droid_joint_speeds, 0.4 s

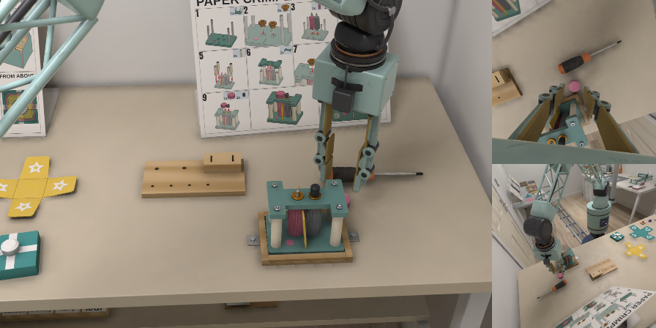R joints 51 50 75 0 55 -22, 611 -729 81, -1 1 -100, -50 -87 -1, 52. Torso joints 46. Base. Camera -322 -510 869, 77 -3 -63, -5 -100 0

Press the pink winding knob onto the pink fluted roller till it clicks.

[0.00, 0.02, 0.02, 0.00, -0.04, 0.00, 0.71, 0.000, 0.000, 0.000, 0.000]
